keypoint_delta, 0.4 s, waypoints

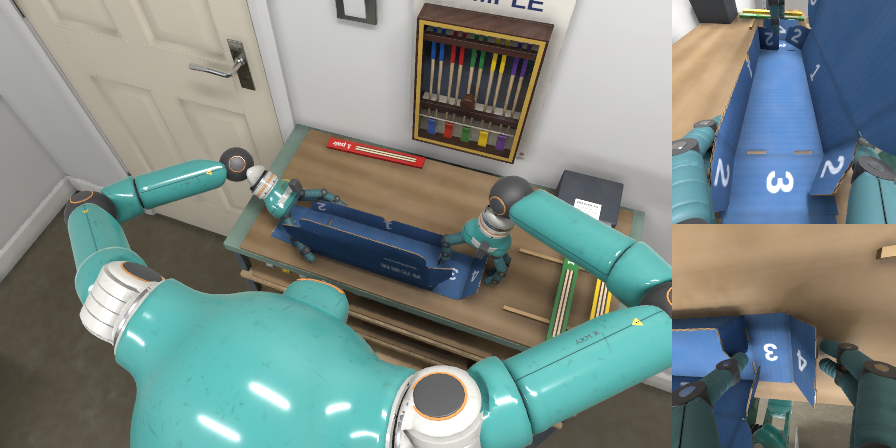R 180 957 518, -19 98 1, 89 17 -42, 79, tips 0 -49 146, 12 47 147, -12 47 147. L -113 965 628, 74 57 -36, -43 0 -90, 126, tips 0 77 145, 12 -66 146, -12 -66 147. Base. Camera 1855, -8 83 55, 100 9 0

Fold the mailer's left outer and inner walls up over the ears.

R496505516498495497476501512t500506500i500494500m500494500 L500500500502500504498500496t500501500i500501501m500501501 B500500500
